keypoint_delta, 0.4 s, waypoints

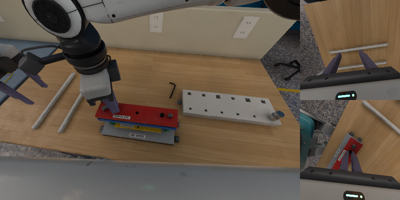R -113 314 185, 0 100 0, -28 0 96, 11. L -449 361 276, 0 100 0, 14 0 99, 73. Camera 450, 0 83 56, 100 0 0

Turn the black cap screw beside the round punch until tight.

R499500494476500508524500492 L500500500
